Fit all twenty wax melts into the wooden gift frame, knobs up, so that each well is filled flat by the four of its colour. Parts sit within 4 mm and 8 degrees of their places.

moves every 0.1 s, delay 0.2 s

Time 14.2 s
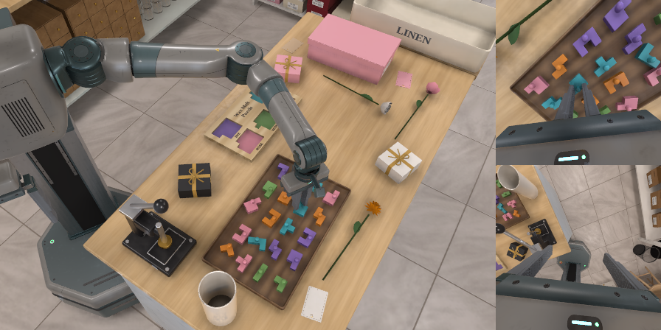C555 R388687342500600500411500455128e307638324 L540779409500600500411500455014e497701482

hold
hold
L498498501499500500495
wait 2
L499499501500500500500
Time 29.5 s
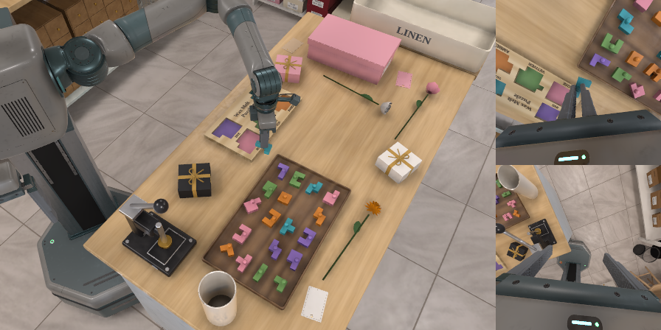C555 R388687342500600500411500455128e307638324 L514766464500600499509499400012e473674538

L504498573500506500500
L504499573500506500500
L504499573500505500500e468491525
L505498573500505500500e470495523
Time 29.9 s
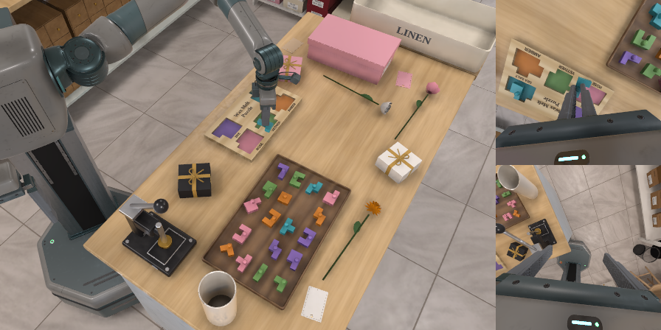C555 R388687342500600500411500455128e307638324 L516766487500600500502500400012e461668548

L505498572501505500500e471496521
L504498571501506500500e475499518
L503500566501506499500
L503500561501505499500
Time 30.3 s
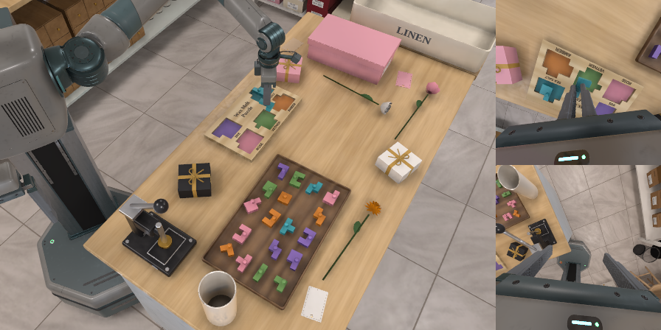C555 R388687342500600500411500455128e307638324 L518766510500600499497499400012e451666556

L503502553500504499500
L502504545500503500500
L501510533500503500500
L500513522
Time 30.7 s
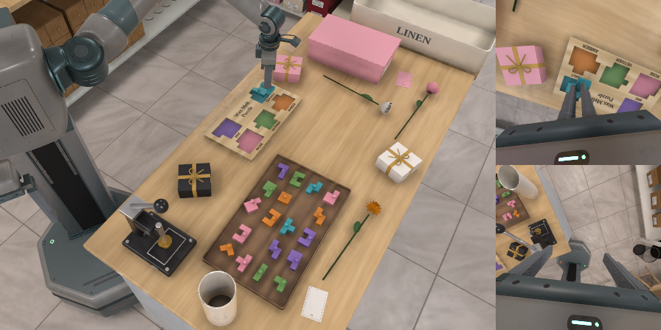C555 R388687342500600500411500455128e307638324 L519767530500600500491500400012e445667560

L500513512
L499511506
hold
hold
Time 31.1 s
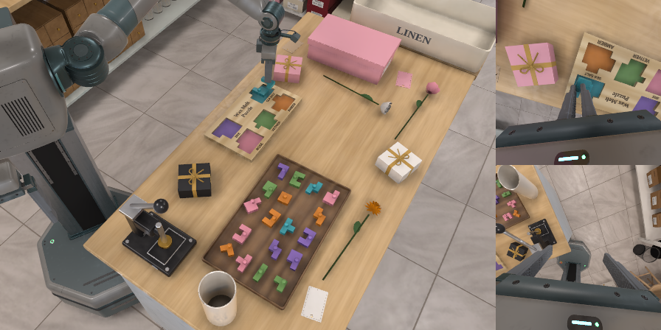C555 R388687342500600500411500455128e307638324 L520771537500600499489499401012e445669560

hold
hold
L499499500
L499501499
L499504499500499500500
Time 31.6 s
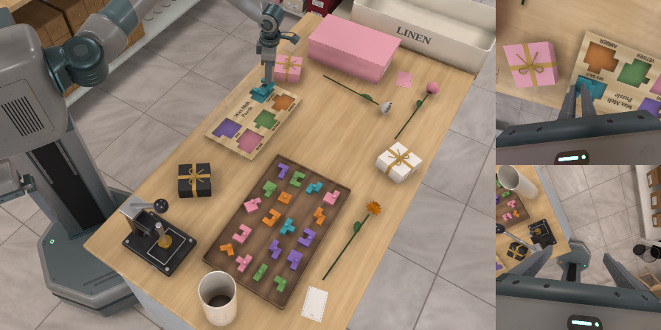C555 R388687342500600500411500455128e307638324 L520772537500600500489500401012e445670560

L499506499
L499506499
L499506500
L498506500
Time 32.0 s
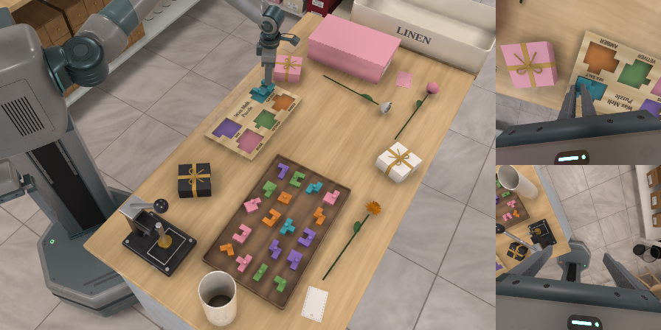C555 R388687342500600500411500455128e307638324 L520774536500600500490500401012e446670560

L498506500
L498507500
L498508500
L499499500500500500500
